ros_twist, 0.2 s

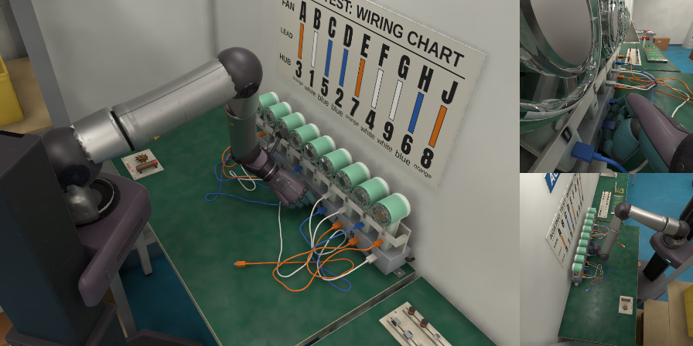R 458 -405 20, 40 -50 -77, -72 -69 6, 4, tips 15 34 106, 18 60 109, 6 45 63, -10 43 56, -22 42 51. Base. Camera -459 -472 901, 73 17 -66, 24 -97 1

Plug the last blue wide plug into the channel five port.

twist: {linear: {x: -0.013, y: 0.009, z: 0.000}, angular: {x: 0.00, y: 0.00, z: 0.00}}
gripper: {position: 0.000}
thumb: {thumb_x: -0.010, thumb_y: -0.040, thumb_z: 0.026}
index: {index_x: -0.011, index_y: 0.040, index_z: 0.027}
middle: {middle_x: 0.000, middle_y: 0.000, middle_z: 0.000}
ring: {ring_x: 0.000, ring_y: 0.000, ring_z: 0.000}
little: {little_x: 0.000, little_y: 0.000, little_z: 0.000}
cmd_vel: {linear: {x: 0.000, y: 0.000}, angular: {z: 0.00}}
